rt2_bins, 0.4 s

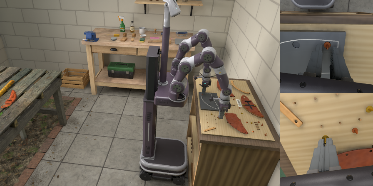R 379 -259 77, 1 -1 -100, 0 100 -1, 3. L 293 115 49, 0 0 -100, 17 98 0, 20. Base. Camera -7 -1654 1097, -12 84 -53, 99 15 1

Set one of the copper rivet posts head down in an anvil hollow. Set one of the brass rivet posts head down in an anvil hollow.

0 129 209 130 129 129 128 255 139 157 150 128 128 128 202 128 128 128
